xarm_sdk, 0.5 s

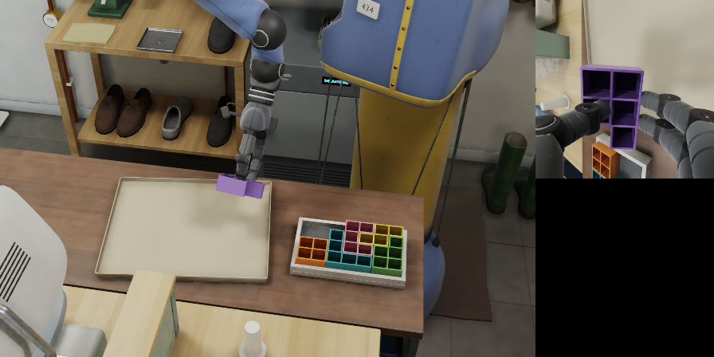R 667 -102 127, 61 13 -78, -73 -30 -62, 29, tips 0 -27 176, 15 25 178, -15 25 178. Base. Camera 1671 592 1266, -62 -39 -68, -53 85 1
arm.set_servo_cartesian([667.4, -102.2, 127.5, -141.4, -4.9, -71.6])
arm.set_gripper_position(165)
arm.move_thumb(0.0, -26.7, 176.0)
arm.move_index(15.2, 25.3, 177.9)
arm.move_middle(-15.2, 25.3, 177.7)
base.move(0.0, 0.0, 0.0)

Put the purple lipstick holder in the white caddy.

arm.set_servo_cartesian([644.5, 7.0, 127.4, -148.6, 0.6, -68.2])
arm.set_gripper_position(81)
arm.move_thumb(0.0, -11.6, 171.0)
arm.move_index(15.2, 12.6, 174.3)
arm.move_middle(-15.2, 12.5, 173.6)
base.move(0.0, 0.1, 0.0)
